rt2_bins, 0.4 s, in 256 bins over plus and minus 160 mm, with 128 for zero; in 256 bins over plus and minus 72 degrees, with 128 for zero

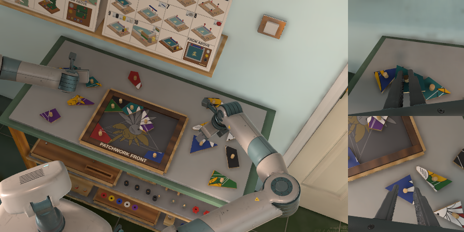R 660 -269 89, 13 25 -96, 88 -48 0, 36. L 754 328 80, 69 29 -67, 39 -92 0, 11. Base. Camera -192 -312 1451, 54 11 -83, 34 -93 10

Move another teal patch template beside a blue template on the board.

0 128 128 110 100 142 142 184 78 156 122 128 128 154 255 128 128 128
